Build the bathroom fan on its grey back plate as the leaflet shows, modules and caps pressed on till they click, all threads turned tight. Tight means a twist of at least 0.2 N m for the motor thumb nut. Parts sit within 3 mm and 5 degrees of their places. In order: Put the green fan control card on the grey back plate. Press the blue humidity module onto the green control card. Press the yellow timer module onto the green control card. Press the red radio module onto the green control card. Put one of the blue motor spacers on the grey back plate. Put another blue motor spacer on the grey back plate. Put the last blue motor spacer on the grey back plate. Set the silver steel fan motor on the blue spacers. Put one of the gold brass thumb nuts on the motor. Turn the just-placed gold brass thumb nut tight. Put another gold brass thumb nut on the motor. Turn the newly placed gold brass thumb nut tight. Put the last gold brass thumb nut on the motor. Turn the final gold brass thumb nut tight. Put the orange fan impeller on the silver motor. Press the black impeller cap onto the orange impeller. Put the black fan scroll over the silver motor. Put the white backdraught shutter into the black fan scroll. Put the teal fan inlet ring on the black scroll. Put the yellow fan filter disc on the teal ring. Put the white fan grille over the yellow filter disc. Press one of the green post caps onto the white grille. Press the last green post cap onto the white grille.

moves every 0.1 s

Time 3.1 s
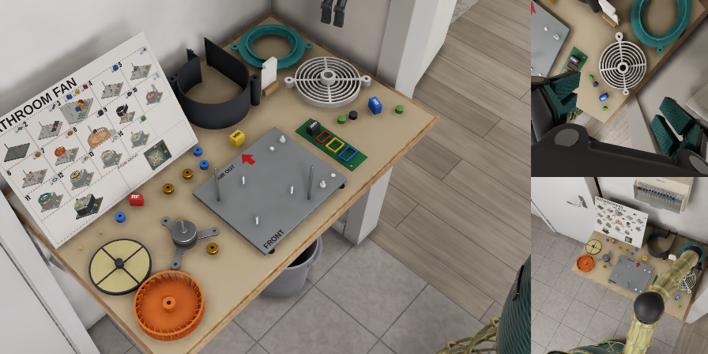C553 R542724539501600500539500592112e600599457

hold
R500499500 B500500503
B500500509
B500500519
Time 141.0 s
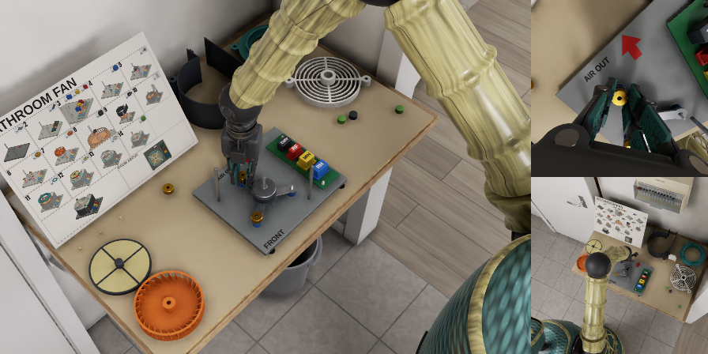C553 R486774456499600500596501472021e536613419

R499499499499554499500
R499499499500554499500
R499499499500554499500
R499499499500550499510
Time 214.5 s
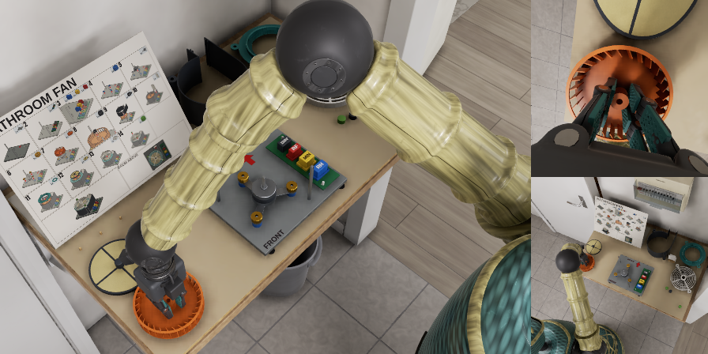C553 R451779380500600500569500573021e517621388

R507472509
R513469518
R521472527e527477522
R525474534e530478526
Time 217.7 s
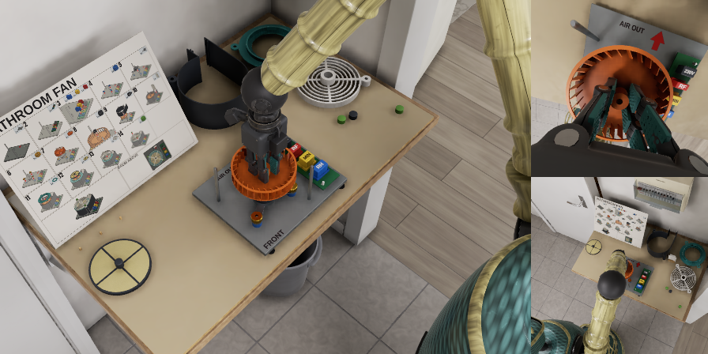C553 R498754445499600501569500572021e568599430

R500502500
R500504500
R500505500499500499500
R500505500
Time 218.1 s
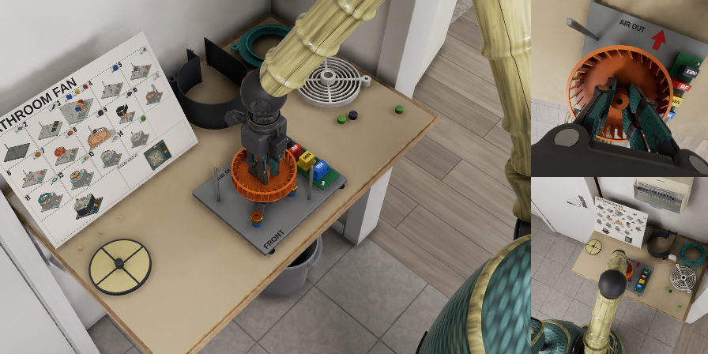C553 R498756445500600500569500572021e567600431

R500505500500500500500
R500505500
R500505499
R500505500
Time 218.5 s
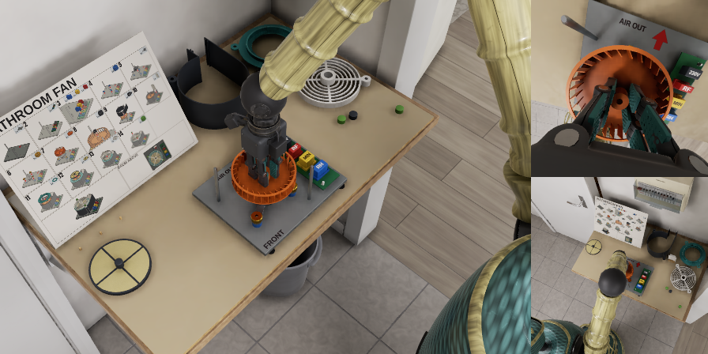C553 R498758445500600500569500572021e565601431

R500505500
R500506500
R500507500
R500508500
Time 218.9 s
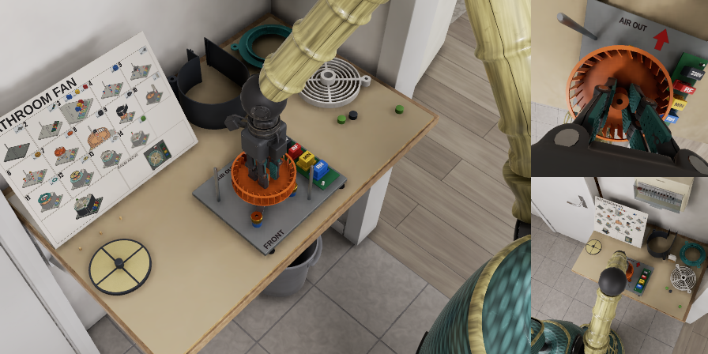C553 R498759445500600500569500572021e564601432

R500509500
R500509500
R500509500
R500509500
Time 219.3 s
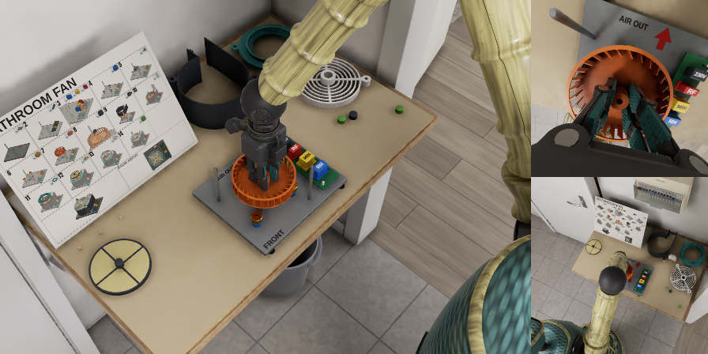C553 R498762445500600500569500572021e562602432

R500508500
R500508500
R500508500
R500509500
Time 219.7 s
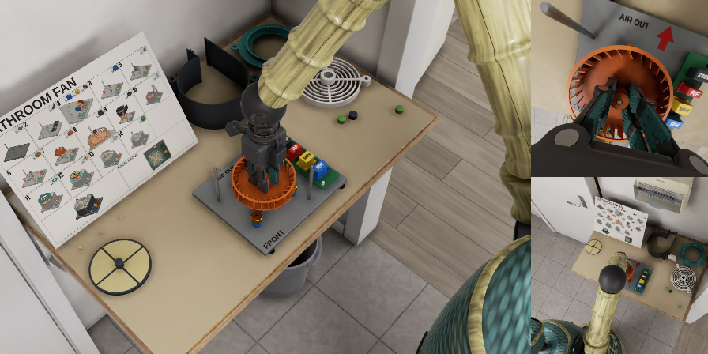C553 R498764445500600500569500572021e560603432

R500509500
R500509500
R500509500
R500509500
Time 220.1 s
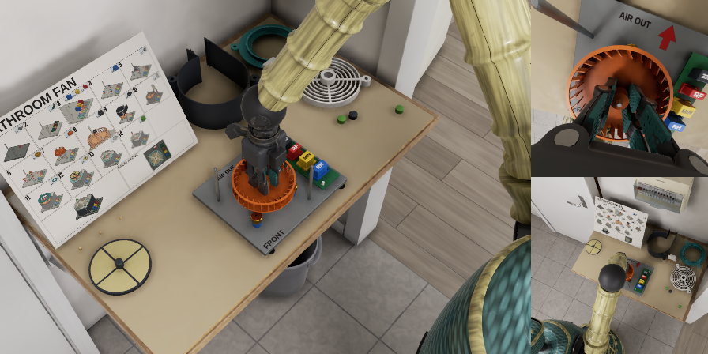C553 R498765445500600500569500573021e559605432

R500510500
R500512500
R500514500
R500501500
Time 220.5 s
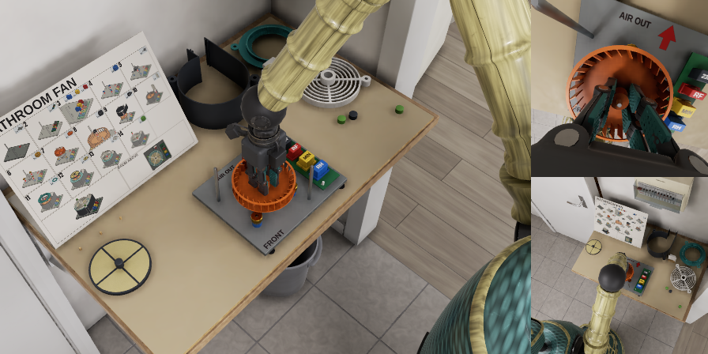C553 R498765445500600500569500573021e559605433

hold
hold
hold
hold
hold
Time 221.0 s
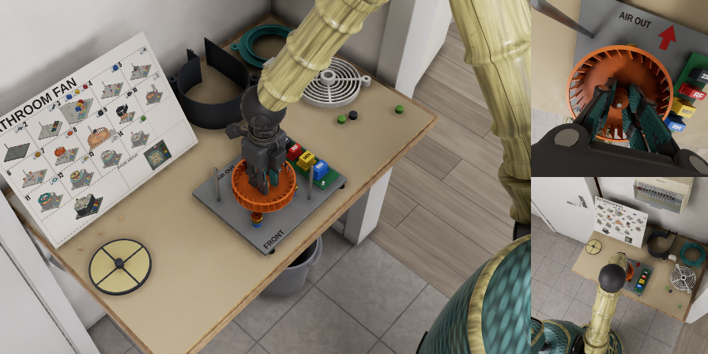C553 R498765445500600500569500572021e559604432

R500500500500500500513
hold
R500499500
R500497500
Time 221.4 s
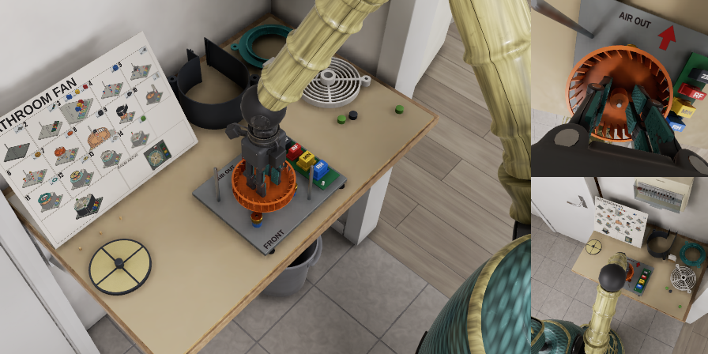C553 R498765445500600500569500572034e559604432

R500491499
R501483500
R503474502500499500500
R506469506500497500500
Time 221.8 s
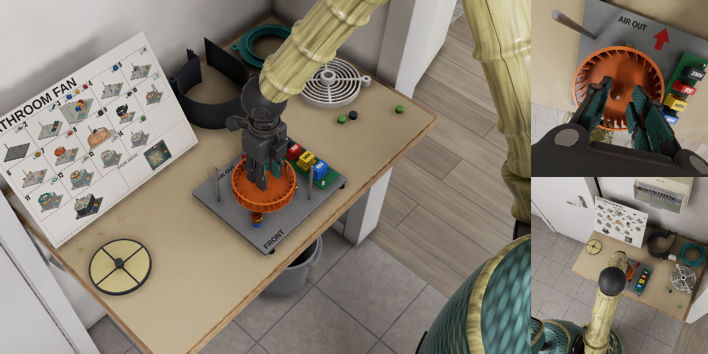C553 R499758446500600500568500573034e565601431

R513476515500492500500
R521487525500487500500
R528497534500482500500e539505532
R532502539500479500500e541510536
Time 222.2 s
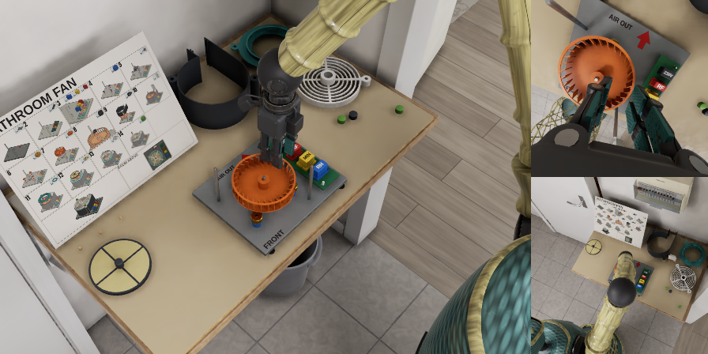C553 R507751456500600500553500585034e581599439

R534506540501479499500e540513535
R534509539501480499500e538515533
R532512538501480500500e536517532
R532515538501480500500e535520530
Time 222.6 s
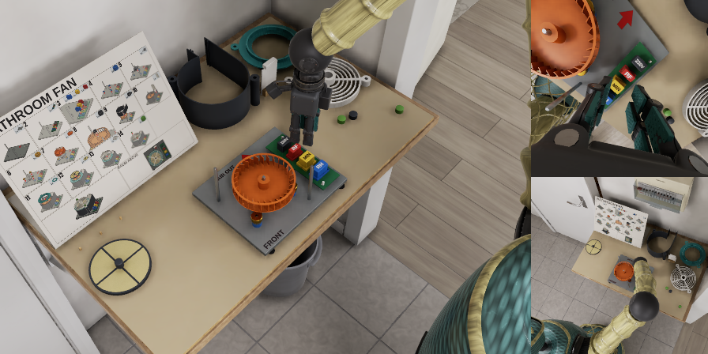C553 R522755473499600500524500597034e599606455

R533517539501480499500
R533517539501479499500
R532516538501479500500
R532516537501480500500e538526524
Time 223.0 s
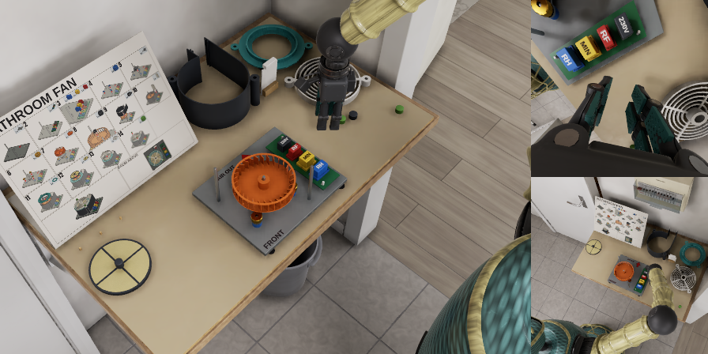C553 R537763491499600500493500600034e616616467

R532517538501480500500
R531517538501480500500
R528518534500482499500
R524519528501486499500e523525514
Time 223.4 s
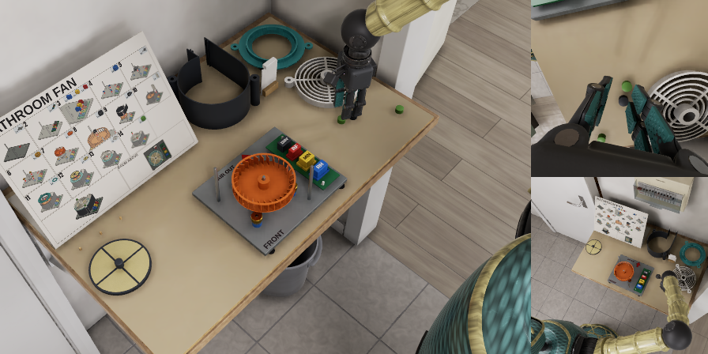C553 R550770507499600500464500593034e632629476

R515519518501491500500e512519511
R507516508501495500500e501511507
R501509502
hold
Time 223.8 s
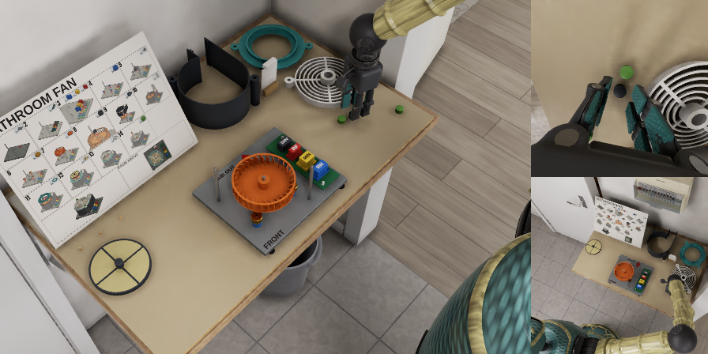C553 R555778512499600500455500589034e635635480

hold
hold
hold
hold
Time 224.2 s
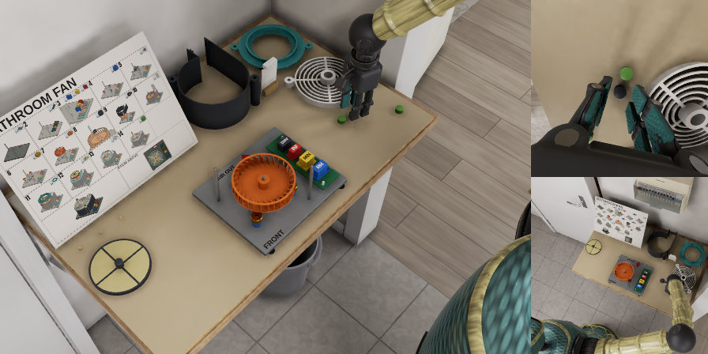C553 R555777512499600501455499589034e635635480

R500500500
hold
hold
R500505500
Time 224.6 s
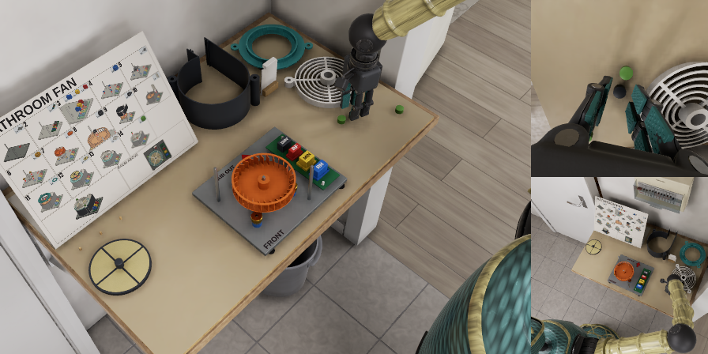C553 R555777512499600501455499589034e635635480

R500510501
R500512500499501500500
R499511499
R499506499
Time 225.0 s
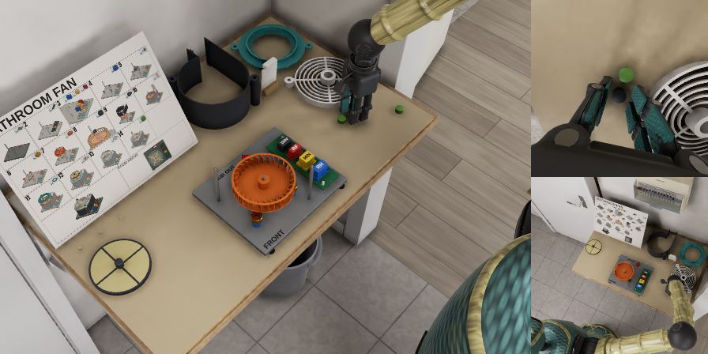C553 R555782512500600500456500590034e633638482

R500502499
hold
R500499499500500500466
hold
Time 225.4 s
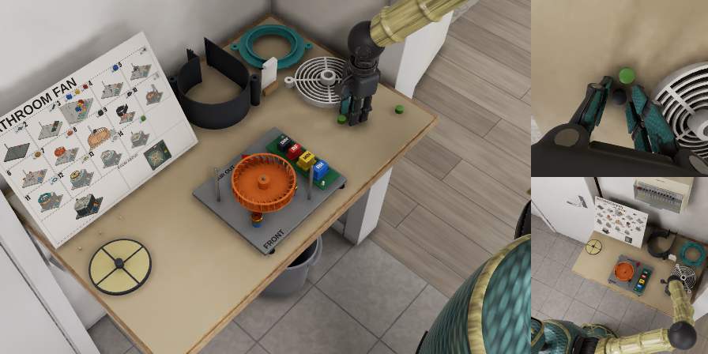C553 R555783512499600500456500590034e632638482

hold
hold
hold
hold
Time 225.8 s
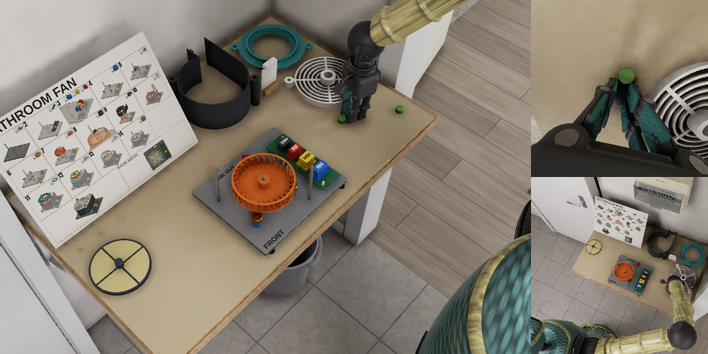C553 R555783512499600500456500590018e632638482

R500495499
R500488499
R497480496e507491493
R493473491e506486490
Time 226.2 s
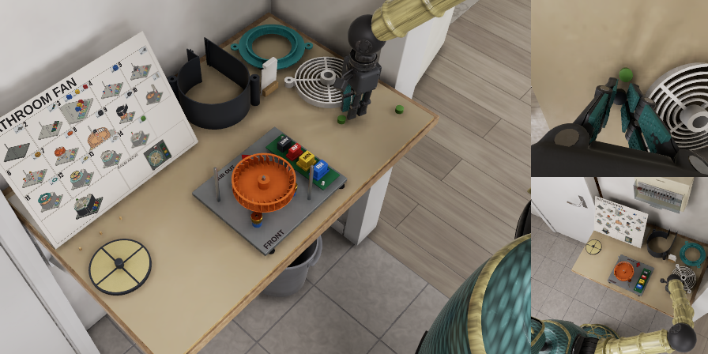C553 R554777511499600500456500590018e634636480

R486472483500501500500e497482489
R477476472500502500500e486480489
R471481464500503499500e477480489
R468483462500503500500e474481489
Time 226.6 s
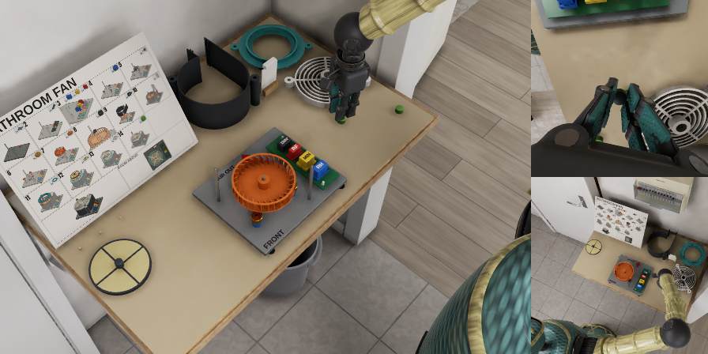C553 R543767499500600500459500591018e628627475

R468483462500502500500e474482488
R469483462500502500500e474483487
R468483462500503501500e474483486
R468483461499503501500e474483486
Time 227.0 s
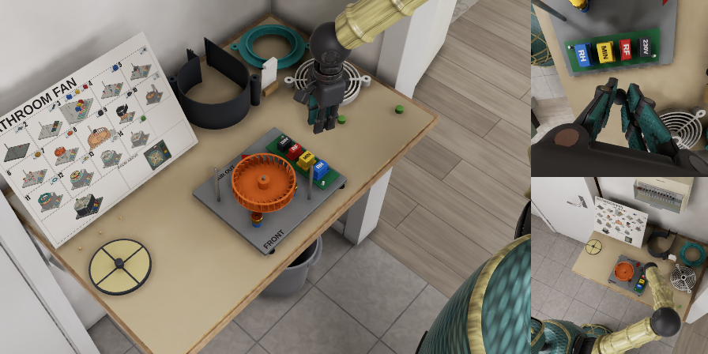C553 R529760482500600501463499593018e616618469

R468483461499503500500e473485485
R468483462499503500500e473486484
R468485462500503501500e473486483
R467487461500503501500
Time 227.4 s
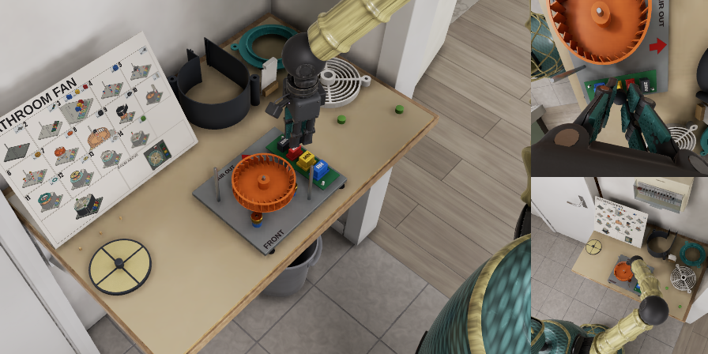C553 R515753465500600501467499594018e603611461

R467490460499503500500
R467492461499503500500
R470497465e469495485
R476503472500502501500e473499489
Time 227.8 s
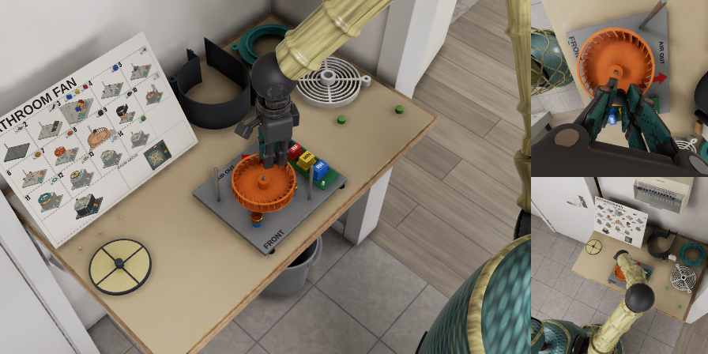C553 R502751449500600501470499596018e587607452

R484509481e477502493
R491514491
R496513497
hold
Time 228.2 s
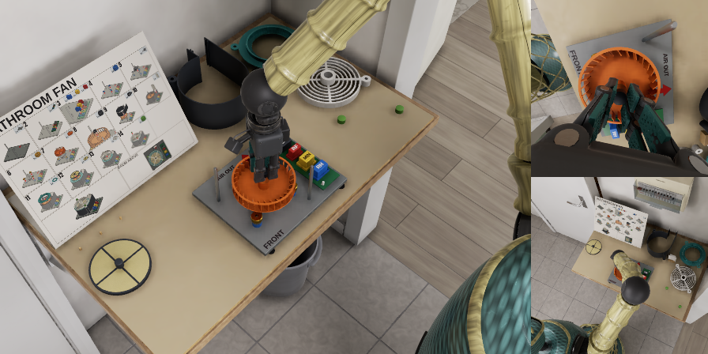C553 R498756445500600501471499596018e579608450

hold
hold
hold
R500504500
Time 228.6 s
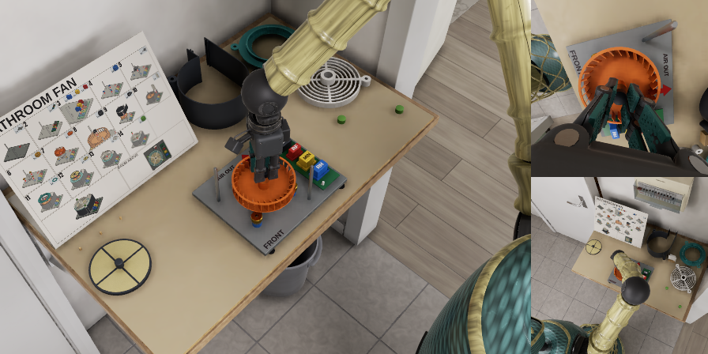C553 R498756445499600501471499596018e579608450

R500506500499501500500
R500506499
R500506500
R500507500
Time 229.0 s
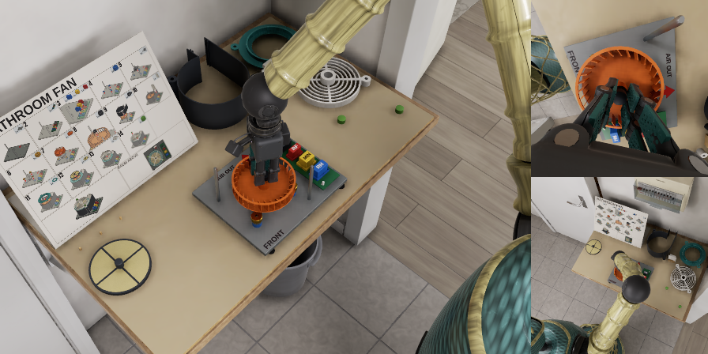C553 R498759445499600500472500596018e577609451

R499507499
R500507499
R500509500
R500512500
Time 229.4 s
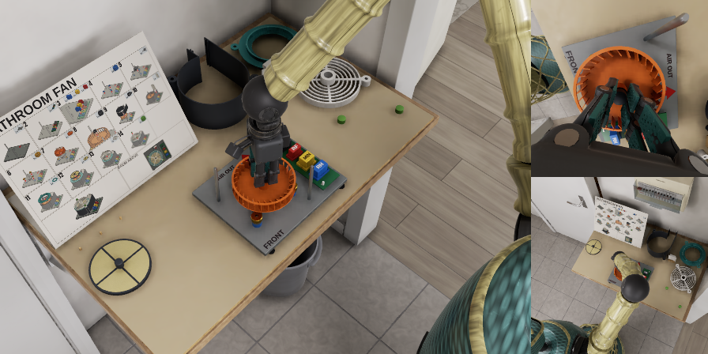C553 R498760445499600500472500596018e575610451

R500515500
hold
R500514500
R500508500
R500502500
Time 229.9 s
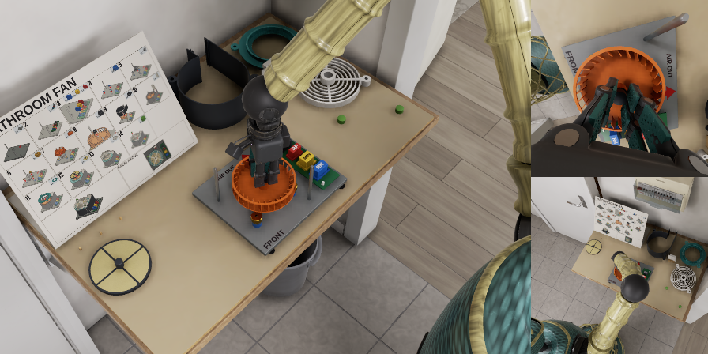C553 R498760445499600500472500596018e575610451

R500501500
hold
R500500499
hold
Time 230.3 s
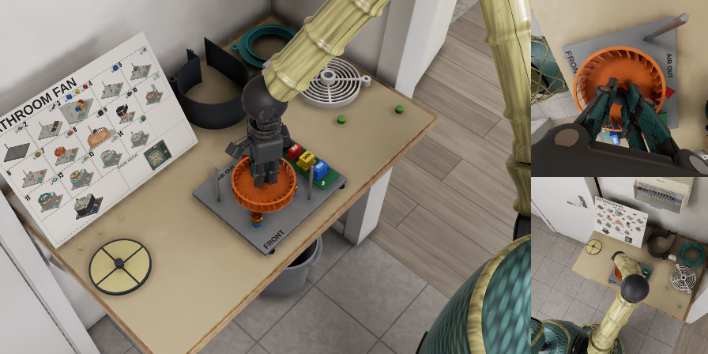C553 R498760445499600500472500596018e575610451

R500500499500500499511
hold
hold
R500499500
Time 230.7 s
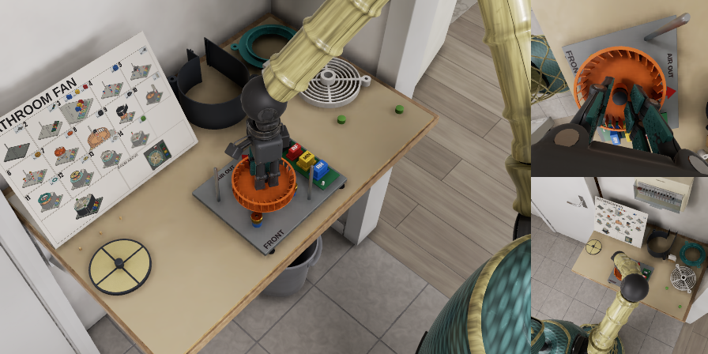C553 R498760445500600500472500596029e575610450

R500497500
R500490500
R499483500
R498476505500501501500e519494503
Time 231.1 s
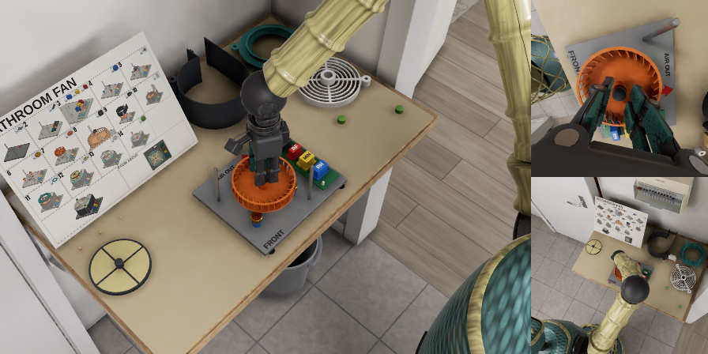C553 R498756445500600500472500596029e578608450

R497475513500504502493e522496506
R494484527499508502500e517502509
R490494539499511503500e510509513
R487500548499514504500e507512516
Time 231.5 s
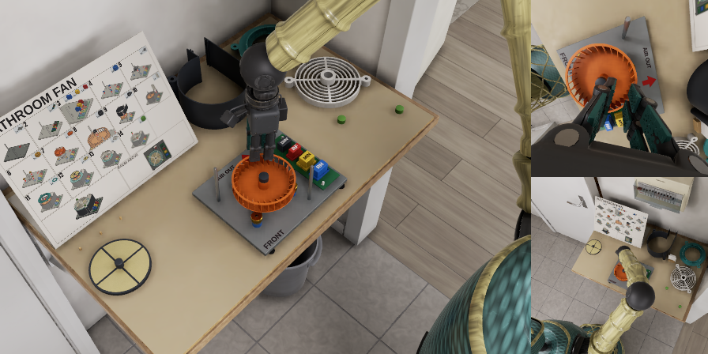C553 R495749456496600500483500599022e586609454

R486502551500515505500e503513516
R486502552500515505500
R486502552501515505500
R486502552501515505500
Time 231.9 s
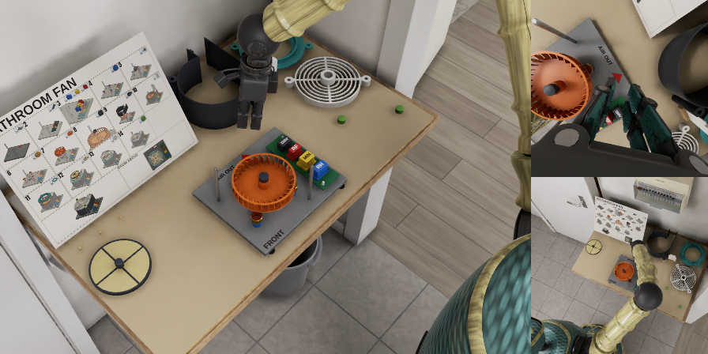C553 R489750480489599500506500600022e586615461

R486502552501515506500
R486502552502515506500
R486502553502515505500e492514510
R485501552502515505500e490515510
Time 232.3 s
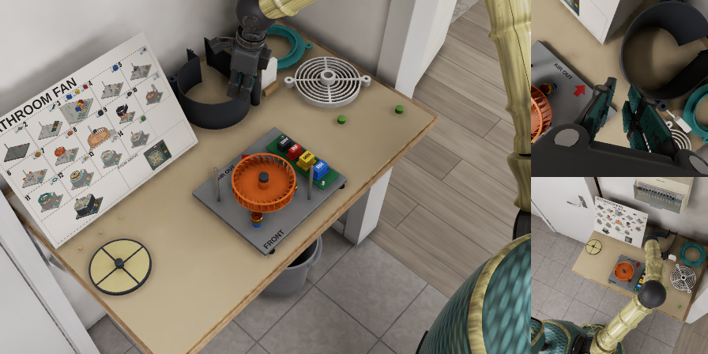C553 R483751503482598505529501596022e584622467

R486501552503515505500e488515508
R486502552503516505500e485515506
R486502552503516505500e483516506
R485501552504515505500e482517506
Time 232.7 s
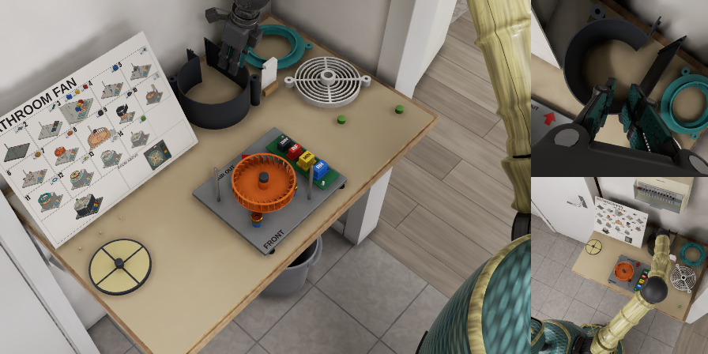C553 R478752527477597512550501586022e579629471

R486502551504515504500
R488504545504513504500
R489507537504511503500
R492512523503507502500
